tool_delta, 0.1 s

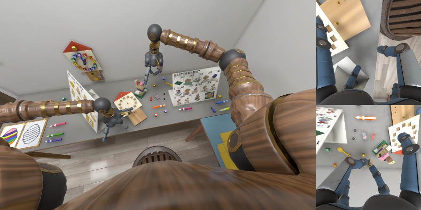R -33 582 612, -6 100 2, -88 -6 47, 11, tips 0 -14 179, 115 0 177, 0 16 178, -116 0 177. L -283 754 265, 0 100 0, 84 0 -55, 80, tips 0 49 179, 143 0 160, 0 -50 179, -146 0 158. Base. Camera 857, 0 87 49, 100 0 0

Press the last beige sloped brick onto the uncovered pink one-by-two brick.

R522543516499500500489t500508496i500500500m500489495r500500500 L500500500500500500499i504500496m500500500 B500500500
